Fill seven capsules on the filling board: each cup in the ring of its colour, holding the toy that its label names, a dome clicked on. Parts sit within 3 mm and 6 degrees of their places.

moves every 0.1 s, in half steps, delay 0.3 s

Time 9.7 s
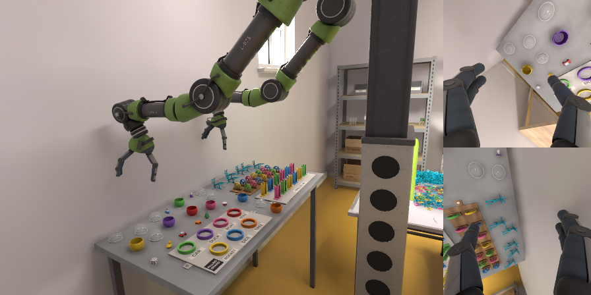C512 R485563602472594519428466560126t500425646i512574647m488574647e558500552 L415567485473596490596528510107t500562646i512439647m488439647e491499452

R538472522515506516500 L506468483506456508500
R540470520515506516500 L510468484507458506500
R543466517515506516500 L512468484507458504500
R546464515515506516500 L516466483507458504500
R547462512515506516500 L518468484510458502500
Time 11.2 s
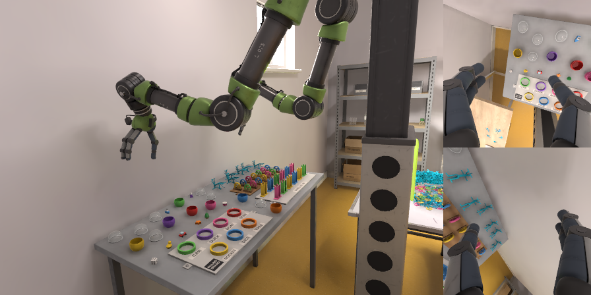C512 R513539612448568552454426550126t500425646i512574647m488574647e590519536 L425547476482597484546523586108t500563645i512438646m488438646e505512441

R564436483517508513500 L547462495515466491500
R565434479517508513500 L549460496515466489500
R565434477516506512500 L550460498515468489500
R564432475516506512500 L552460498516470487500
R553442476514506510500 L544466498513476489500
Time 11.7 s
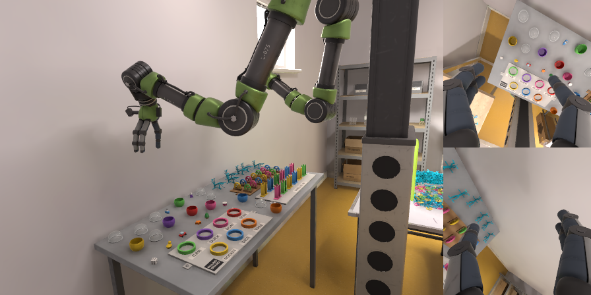C512 R527524609444554563465416541126t500425646i512574647m488574647e602523525 L435538475492599492520510597108t500563645i512438646m488438646e511515437

R539458483511504507500 L533474498510482492500
R521476489507502504500 L519486499505490495500
hold
R504496499
L502498500
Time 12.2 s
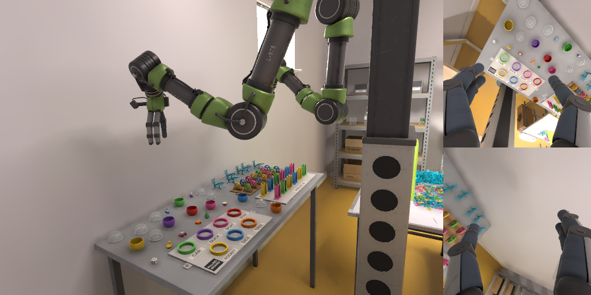C512 R537513605443544570472410534126t500425646i512574647m488574647e608524518 L444531475500600500504500600108t500563645i512438646m488438646e516517435

hold
hold
hold
hold
R503498497 L502498499
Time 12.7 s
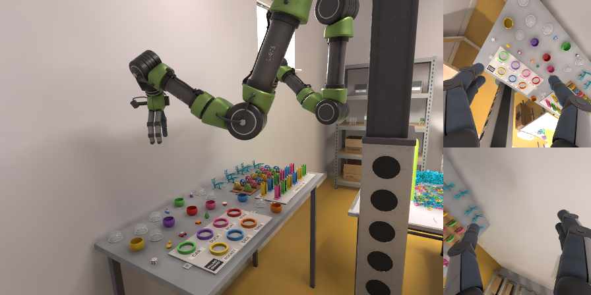C512 R537513605443543570472410534126t500425646i512574647m488574647e608524518 L444531475500600500503500600108t500563645i512438646m488438646e515517435

L503498497
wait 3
B500499500
B501491498
B503480495
R507502506 B503474494
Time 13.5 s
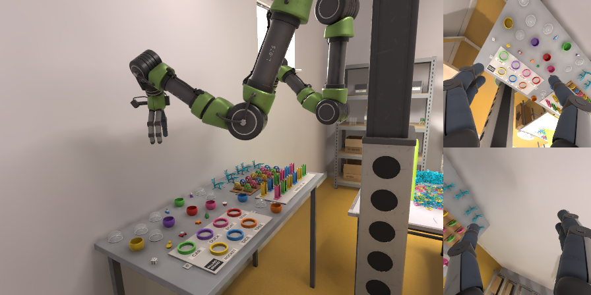C512 R538512605443543570472410534126t500425646i512574647m488574647e608524518 L444531475500600500503500600108t500563645i512438646m488438646e516517435

B502479495
hold
L501498494
hold
hold
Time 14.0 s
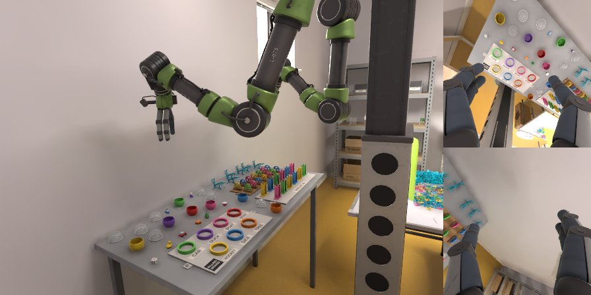C512 R545513616445544571473410535126t500425646i512574647m488574647e613524525 L450531487500600499505501600108t500563645i512438646m488438646e519517444

hold
hold
hold
hold
hold
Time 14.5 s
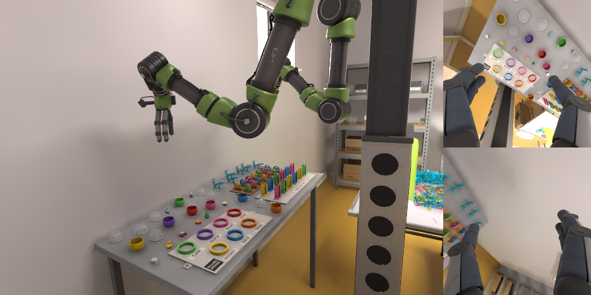C512 R543512612445543571473410534126t500425646i512574647m488574647e613524525 L448531483500600500505500600108t500563645i512438646m488438646e519517444

hold
hold
hold
hold
R504504501 L504502501
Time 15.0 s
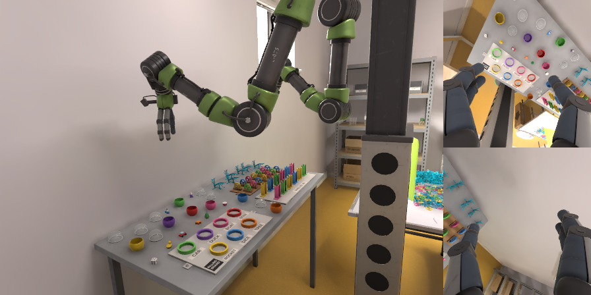C512 R545513614444543571473410534126t500425646i512574647m488574647e614524526 L449531486500600500505500600108t500563645i512438646m488438646e520517444

R504512501e500512502 L504510501e498512501
R504524501e498526501 L504522501e498524501
R502534499e497540503 L502536499e498538501
R500544498e498546501 L500546498e498546501
R500556498e500550498 L500556498e502550500
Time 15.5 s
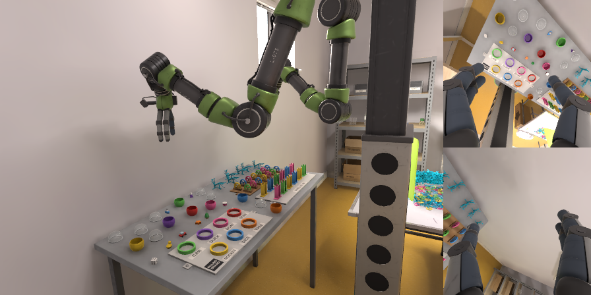C512 R544514614445544571473410534126t500425646i512574647m488574647e614524525 L449532485500600500505500600108t500563645i512438646m488438646e520518444

R502564499e503552495 L500562498e504554499
R502560499e503552497 L502558499e502554500
R504556499e500552498 L504556499e502554500
R502550499e498552501 L504550499e498552501
R502550499e498552501 L502550499e498552501
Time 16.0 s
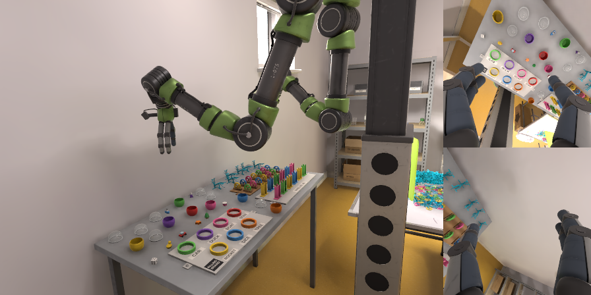C512 R544525614445544571473410534126t500425646i512574647m488574647e614533525 L449544485500600500505500600108t500563645i512438646m488438646e520527444

R502550499e498552501 L502550499e498552501
R502550499e497552503 L500550498e498552501
R502552499e498552501 L502552500e498552501
R502552499e500552502 L502552500e500552500
R502552499e500552502 L502550500e500552500
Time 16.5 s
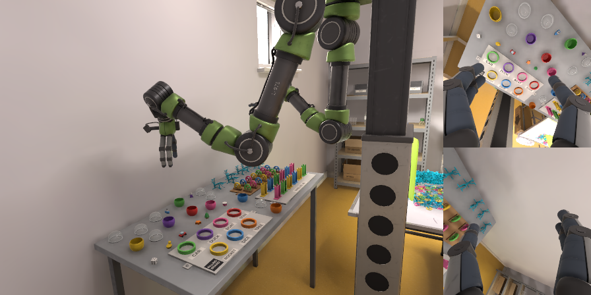C512 R544536614445543571473410534126t500425646i512574647m488574647e614545525 L449555485500600500505500600108t500563645i512438646m488438646e520539444

R502552499e500552502 L502552499e500552500
R502550499e497552503 L502550499e498552501
R502550500e497552503 L502550499e498552501
R500550500e497552503 L502550499e498552501
R502550500e498552501 L502550499e498552501
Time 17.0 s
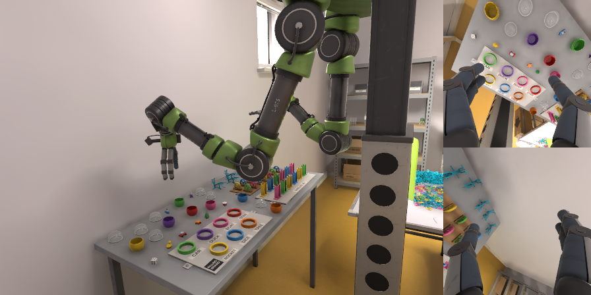C512 R544548614445543571473410534126t500425646i512574647m488574647e614556524 L449566485500600500505500600108t500563645i512438646m488438646e520550444

R502552499e500552500 L502552499e500552500
R502550499e500552502 L502550499e498552501
R502550499e500552502 L500550498e498552501
R502550499e498552501 L500550498e498552501
R502550499e500552502 L500550500e498552501
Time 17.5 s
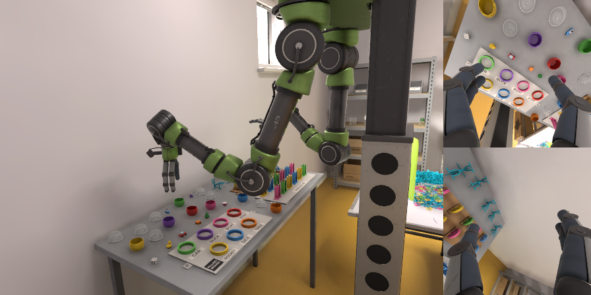C512 R544559614445543571473410534126t500425646i512574647m488574647e614567525 L449578485500600500505500600108t500563645i512438646m488438646e520561444

R500548498e497552503 L502548500e498552501
R500540498e494552509 L502540500e495550503
R502530499e494542509 L502528499e493540502
R502516500e494526507 L502516499e496524501
hold
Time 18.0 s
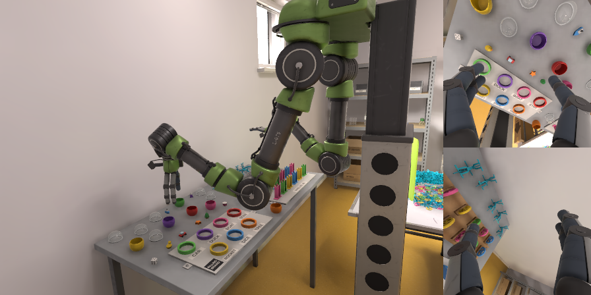C512 R544570614445544571473410534126t500425646i512574647m488574647e614579525 L449588485500600500505500600108t500563645i512438646m488438646e520573444

hold
hold
L494508507t500495500i500506500m500506500
L485518517t500488500i500513500m500513500
L473534534t500488500
L464548547t500488500i500513500m500513500
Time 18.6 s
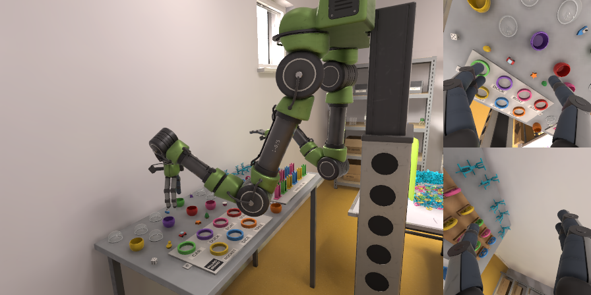C512 R544573614445543571473410534126t500425646i512574647m488574647e613584526 L449591485500600500505500600108t500563645i512438646m488438646e520578444

L455560555500498500500t500488500i500513500m500513500
L455566557t500488500i500513500m500513500
L461568548t500498500i500501500m500501500
L470564536t500489499i500508500m500508500
L482554522t500497500i500503500m500503500
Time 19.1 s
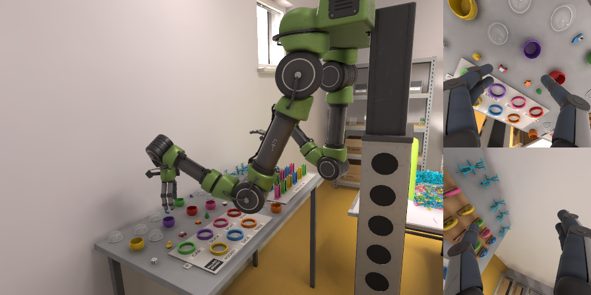C512 R544573614445544571473410534126t500425646i512574647m488574647e613584526 L443599492501600500505500600076t500548646i512455646m488455646e516576447

L491542510t500489498i500509499m500509499
L499526504t500475494i500520496m500520496
L502514500t500500501i500500501m500500501
L502506500t500507502i500495501m500495501
Lt500514503
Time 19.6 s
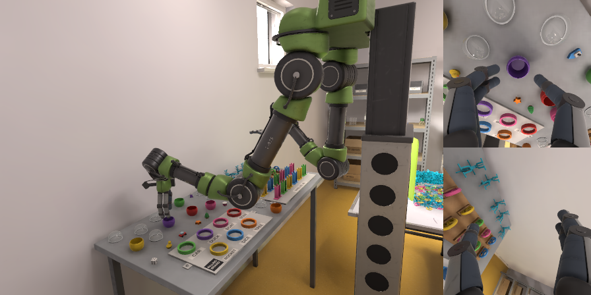C512 R544573614445543571473410534126t500425646i512574647m488574647e613584526 L436613500501600500504500600052t500535645i512466646m488466646e513574450

hold
hold
hold
hold
L502514499
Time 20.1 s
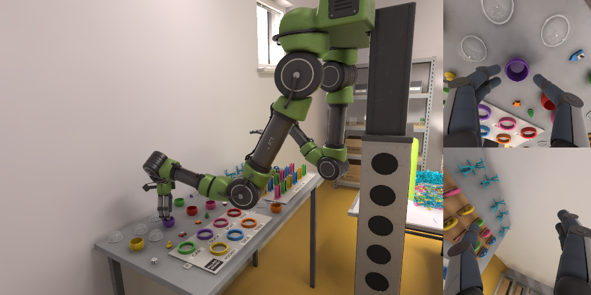C512 R544573614445543571473410534126t500425646i512574647m488574647e613584526 L436614500500600500504500600056t500537646i512464646m488464646e514575450

L504530499
L504540499
L504538501t500496500i500504500m500504500
L502526500t500495500i500505500m500505500
Lt500495500
Lt500495500i500505500m500505500
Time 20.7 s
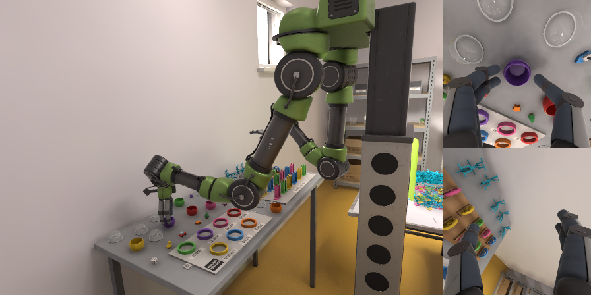C512 R544573614445543571473410534126t500425646i512574647m488574647e613584526 L437619500501600500504500600056t500537646i512464646m488464646e514575449

L500500498t500495500i500505500m500505500
Lt500495500i500505500m500505500
Lt500499500i500501500m500501500
Lt500495498i500503499m500502499
Lt500491498i500506499m500505499
Lt500489497i500508498m500507498
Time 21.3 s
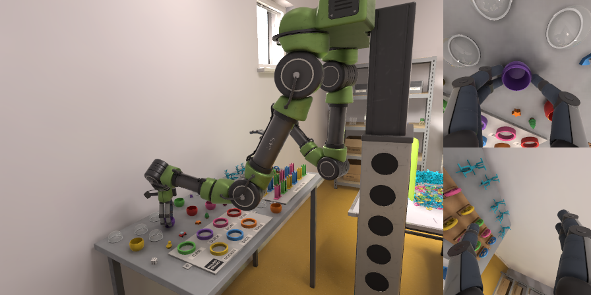C512 R544573614445543571473410534126t500425646i512574647m488574647e613584526 L437622500500600500504500600043t500531646i512470647m488471647e515575449

hold
L502498500i500509498m500508498
hold
hold
L502480500
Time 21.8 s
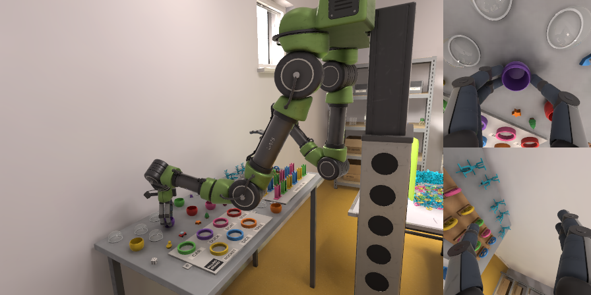C512 R544573614445543571473410534126t500425646i512574647m488574647e613584526 L437622500500600500504500600041t500529645i512470646m488471646e515575449

L507460498
L525436483
L547426466
L575436447
L597456431
L612480423
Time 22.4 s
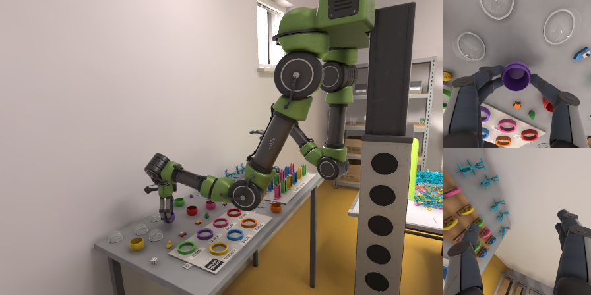C512 R544573614445544571473410534126t500425646i512574647m488574647e613584526 L439615499500600500504500600041t500529645i512470646m488472646e515575449

L617494420
L617506420
L610518424
L589536440
L562552458
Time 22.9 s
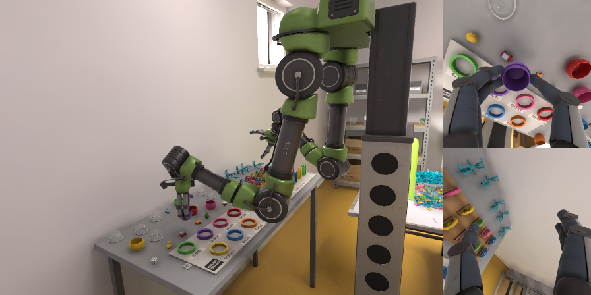C512 R544573614445543571473410534126t500425646i512574647m488574647e613584526 L460607485500600500504500600041t500529645i512470646m488472646e533582440

L534556478
L515552489t500493499i500507499m500506499
L505534497t500498500i500502500m500502500
L502520499t500501500i500499500m500499500
Lt500502500i500498500m500498500
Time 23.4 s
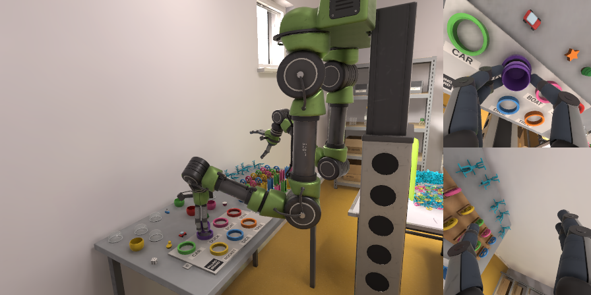C512 R544573614445543571473410534126t500425646i512574647m488574647e613584526 L475617474500600500504500600041t500529645i512470646m488472646e554584433

Lt500503500i500497500m500496500
L500500498t500504500i500496500m500495500
Lt500506500i500495500m500493501
Li500497500
Lt500503500i500498500m500497500
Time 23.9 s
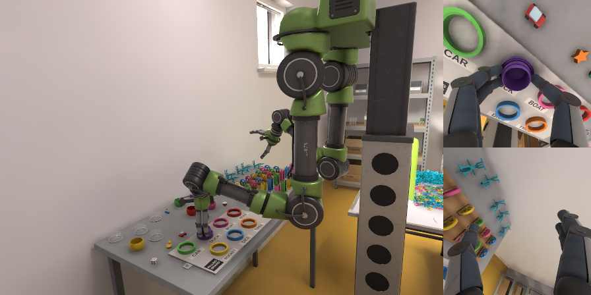C512 R544573614445543571473410534126t500425646i512574647m488574647e613584526 L475620474500600500504500600046t500532645i512468647m488470646e554584433

L502488500
L502472500
L497454512
L488442532500504500500
L478446563500508500500
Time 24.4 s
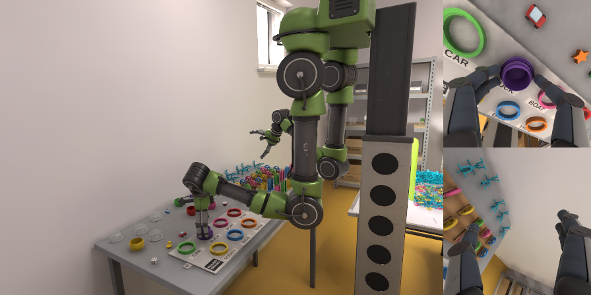C512 R544573614445543571473410534126t500425646i512574647m488574647e613584526 L475619474500600500504500600056t500537645i512464647m488464646e554584433

L467460593500512500500
L459478614500514500500
L457488625502518500500
L456494629502520500500
L456498629502520500500
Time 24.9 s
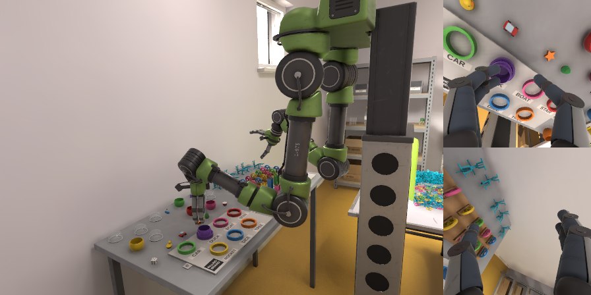C512 R544573614445543571473410534126t500425646i512574647m488574647e613584526 L471609485500600499509501600056t500537645i512464647m488464646e545584436

L457502621502516500500
L462508610502514500500
L471516585
L482526557
L491526529502502500500
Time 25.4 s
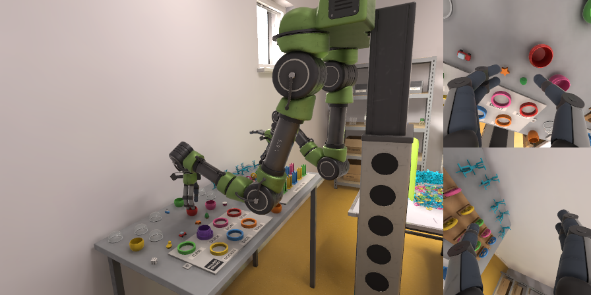C512 R544573614445544571473410534126t500425646i512574647m488574647e613584526 L461609513501600499522500598056t500537645i512464647m488464646e527579449

L497520512
L500510502
hold
hold
hold
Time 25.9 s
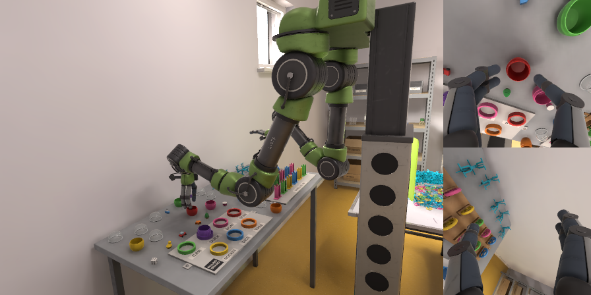C512 R544573614445543571473410534126t500425646i512574647m488574647e613584526 L457614523501600500525500597056t500537645i512464647m488464646e521576456

L504516501
L506530501
L508540502
L504536501t500496500i500504500m500504500
L502524499t500495500i500505500m500505500
L500514498
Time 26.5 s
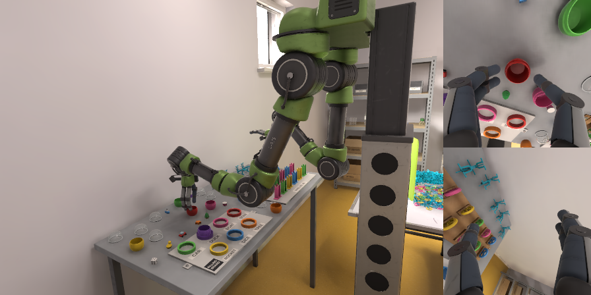C512 R544573614445544571473410534126t500425646i512574647m488574647e613584526 L458616523501600500525500597056t500537645i512464647m488464646e521576456

Lt500495500i500505500m500505500
Lt500495500i500505500m500505500
Lt500498500i500505500
Lt500501500i500499500m500505500
Lt500497499i500502499m500501500
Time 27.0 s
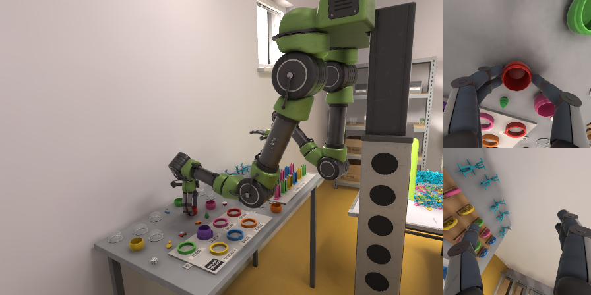C512 R544573614445543571473410534126t500425646i512574647m488574647e613584526 L458622523500600500525500597046t500532645i512469647m488468646e522577455

Lt500492498i500505499m500503499
L502488499t500488497i500508498m500505498
L502470499m500506499
L517448496i500508498m500507498
L541428492m500507499
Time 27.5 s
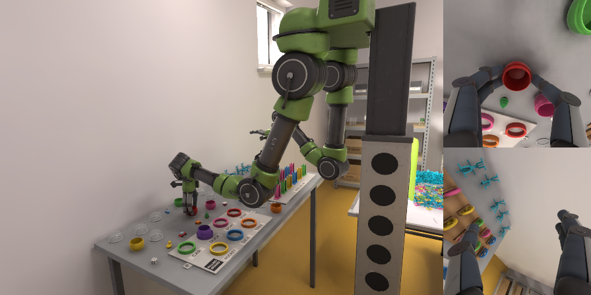C512 R544573614445544571473410534126t500425646i512574647m488574647e613584526 L458622523500600500525500597043t500530645i512470647m488471646e522577455

L574430485
L604446479i500508499
L626470476
L636486474
L638500475
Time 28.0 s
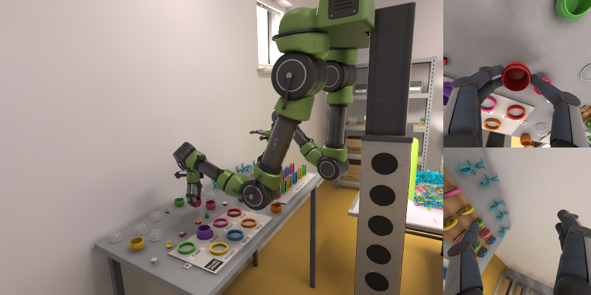C512 R544573614445544571473410534126t500425646i512574647m488574647e613584526 L466610522500600500525500597041t500529645i512470646m488472646e525578454

L636510474
L617526476
L589544481
L555556487
L526556494500500500500
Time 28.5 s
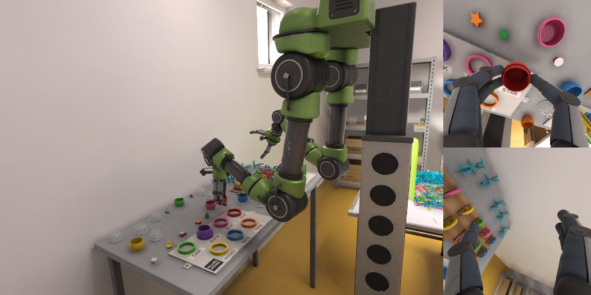C512 R544573614445543571473410534126t500425646i512574647m488574647e613584526 L494609517500600500525500597041t500529645i512470647m488472646e543583442

L509544498t500496499i500504499m500503499
L502526499t500499500i500501500m500501500
Lt500502500i500498500m500498500
L500502498t500503500i500497500m500497500
Lt500503500i500496500m500496500
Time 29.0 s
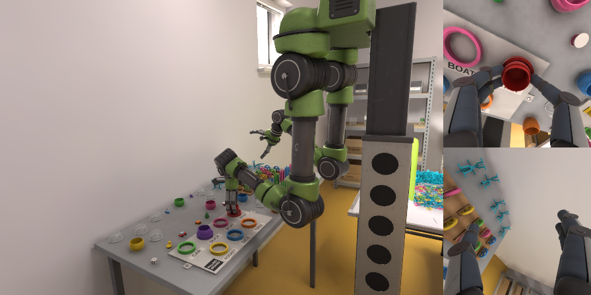C512 R544573614445544571473410534126t500425646i512574647m488574647e613584526 L504619515500600500525500597041t500529645i512470647m488471646e552584433

Lt500505500i500495500m500493500
Lm500492501
Lm500496501
L502496499t500502501i500499500m500499500
L502482499
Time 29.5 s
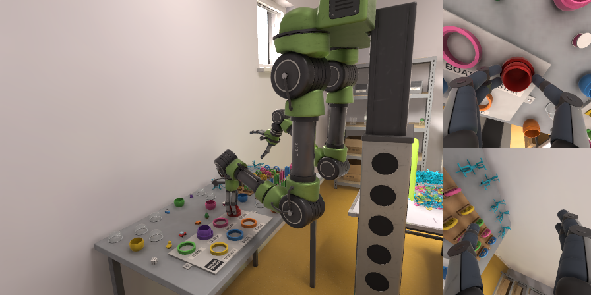C512 R544573614445544571473410534126t500425646i512574647m488574647e613584526 L504620515500600500525500597051t500534645i512466647m488467646e552584433

L503464503
L507448520
L515442541
L525452572
L535466599
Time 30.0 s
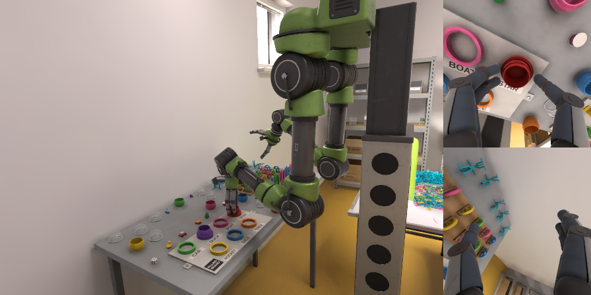C512 R544573614445543571473410534126t500425646i512574647m488574647e613584526 L504616515500600500525500597056t500537646i512464647m488464647e552584433

L541484617
L544494622
L540504611
L534512595
L525522566
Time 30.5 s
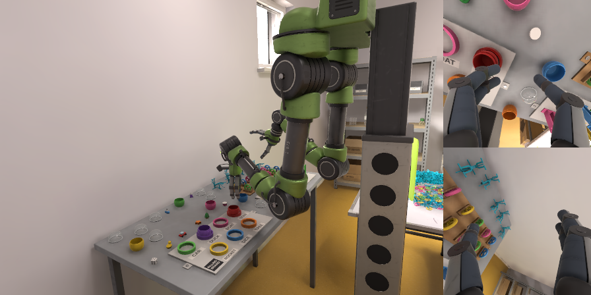C512 R544573614445544571473410534126t500425646i512574647m488574647e613584526 L510609533500600500525500597056t500537646i512464647m488464646e545583444

L515526539
L508524516
R501498496 L503516505
hold
hold
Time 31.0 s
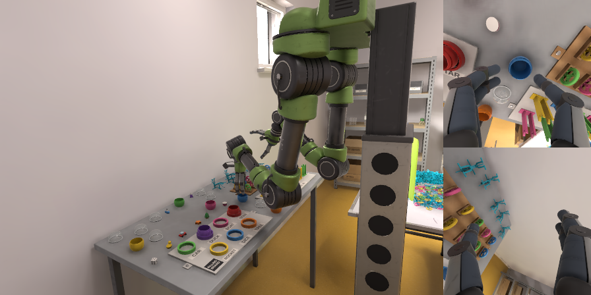C512 R544573614445544571473410534126t500425646i512574647m488574647e613584526 L516613550500600500525500597056t500537646i512464647m488464646e542581456

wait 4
L499498496
hold
hold
hold
L502516500
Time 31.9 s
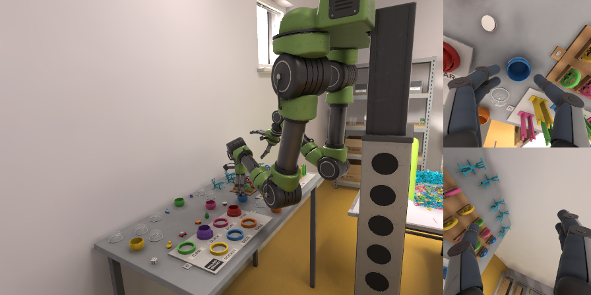C512 R544573614445544571473410534126t500425646i512574647m488574647e613584526 L516614551500600500525500597056t500537646i512464647m488464646e543581456

L503530503
L503540503
L503536503t500496500i500504500m500504500
L502526499t500495500i500505500m500505500
Lt500495500i500505500
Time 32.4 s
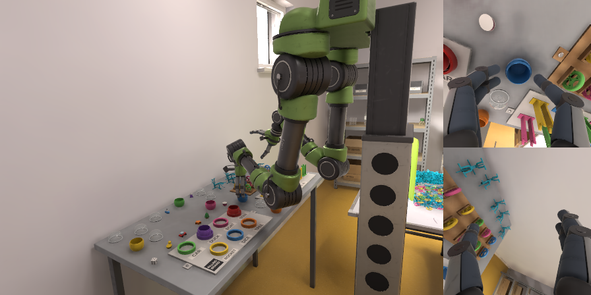C512 R544573614445544571473410534126t500425646i512574647m488574647e613584526 L516618551500600500525500597056t500537646i512464647m488464646e543581456

L500504498t500495500i500505500m500505500
Lt500494500i500505500m500505500
Lt500499500i500501500m500505500
Lm500501500
Lt500495498i500504499m500502499
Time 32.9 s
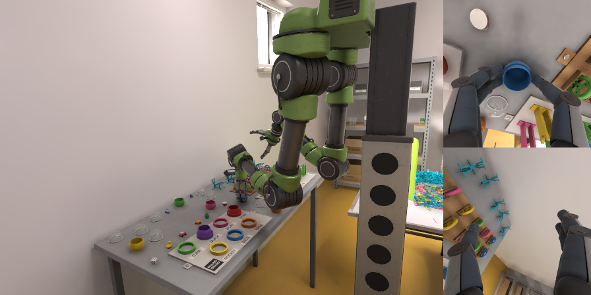C512 R544573614445543571473410534126t500425646i512574647m488574647e613584526 L516622551500600500525500597045t500532646i512469647m488470647e543581455

Lt500491498i500506499m500504499
L500490498t500488497i500509498m500507498
L501474496
L499450487m500508499
L497426472i500509498
L493418447t500491498
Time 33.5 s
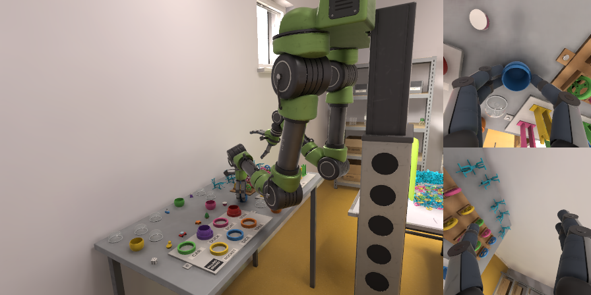C512 R544573614445544571473410534126t500425646i512574647m488574647e613584526 L516621551500600500525500597041t500529645i512470647m488471646e543581455

L488430417
L484452391
L481476376
L478490371
L479498369
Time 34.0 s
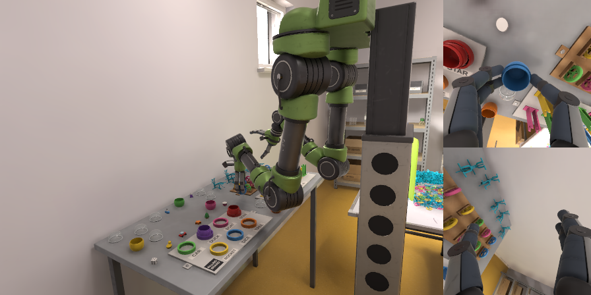C512 R544573614444544571473410534126t500425646i512574647m488574647e613584526 L515608544500600501525499597041t500529645i512470646m488472647e543582452

L478500371
L479500369
L481500370
L481500370
L480500371
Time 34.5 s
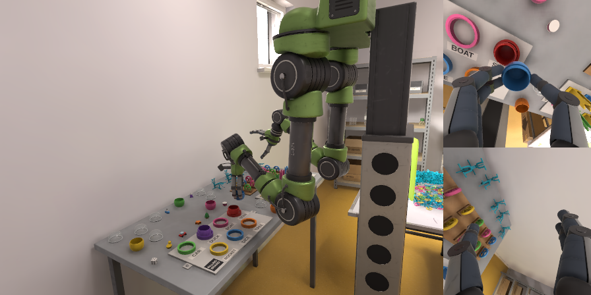C512 R544573614444543571473410534126t500425646i512574647m488574647e613584526 L510605517500600501525499597041t500529645i512470646m488472647e551584435

L478502371
L480510373
L481524378
L484542399
L489560429
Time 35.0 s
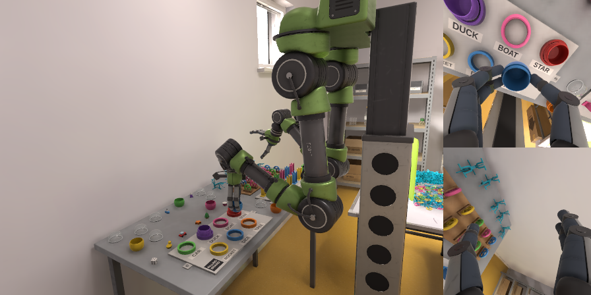C512 R544573614444543571473410534126t500425646i512574647m488574647e613584526 L506605489500600501525499597041t500529645i512470646m488472647e564583424

L495566462
L498560483
L500542494t500496499i500504499m500504499
L500524498t500499500i500501500m500501500
L500510498t500502500i500498500m500498500
